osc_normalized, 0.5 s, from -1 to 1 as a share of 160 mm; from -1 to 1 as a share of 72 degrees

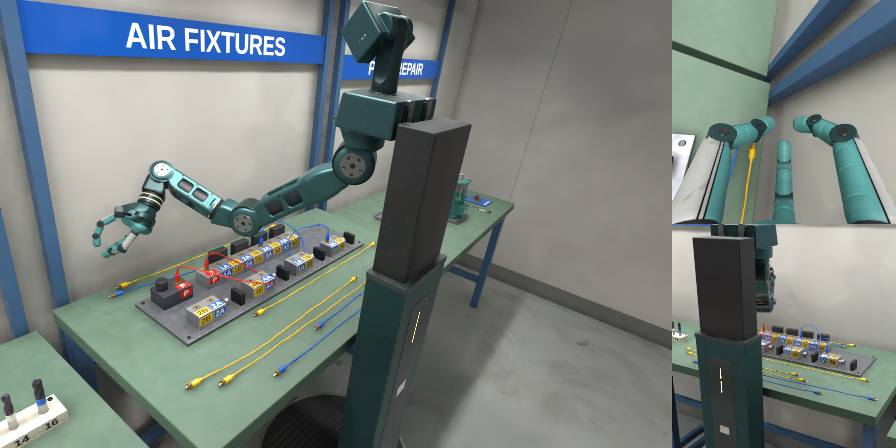R 558 411 147, 35 62 -70, 93 -31 20, 26, tips 0 -21 153, 18 11 152, -18 11 152. Base. Camera -462 875 730, 50 -76 -41, -80 -59 12

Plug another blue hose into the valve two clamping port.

[-0.188, -0.244, -0.542, 0.049, -0.167, 0.234, 0.65, 0.000, 0.000, 0.000, 0.000, 0.000, 0.000, 0.000, 0.000, 0.000, 0.000, 0.000, 0.000]
